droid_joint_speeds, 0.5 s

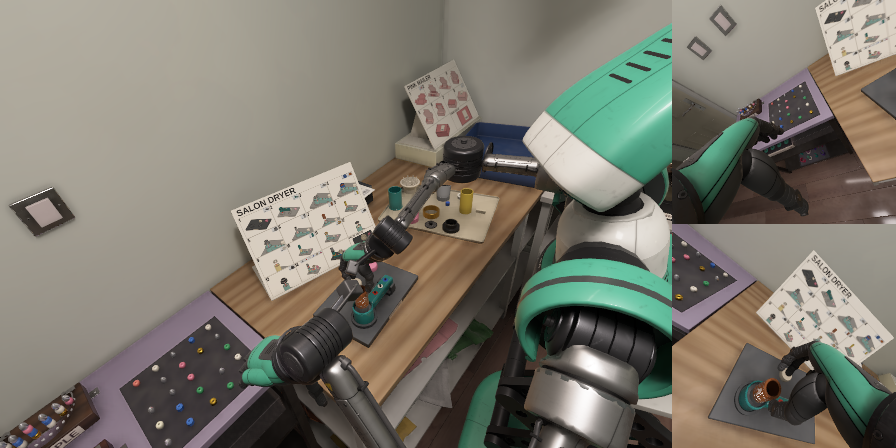R joints 103 5 -92 92 54 -96 101, 513 99 158, 1 0 -100, 97 -26 1, 44, tips 15 17 125, 24 76 125, 6 76 125, -10 41 62, -22 40 55. L joints 22 62 30 118 68 -101 12, 445 429 278, 0 0 -100, -100 0 0, 96, tips 15 12 123, 21 -106 124, 4 -106 125, -13 -107 122, -28 -104 102. Torso joints 184. Base. Camera 164 602 799, 49 -64 -59, -84 -52 -15

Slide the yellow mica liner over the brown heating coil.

[0.00, 0.05, 0.01, 0.06, 0.00, -0.01, 0.00, 0.47, 0.000, -0.007, 0.000, 0.000, 0.008, 0.000, 0.000, 0.008, 0.000, 0.000, 0.000, 0.005, 0.002, 0.000, 0.005, 0.00, 0.00, 0.00, 0.00, 0.00, 0.00, 0.00, 0.00, 0.000, 0.000, 0.000, 0.000, 0.000, 0.000, 0.000, 0.000, 0.000, 0.000, 0.000, 0.000, 0.000, 0.000, 0.000, 0.000, 0.000, 0.000, 0.000]
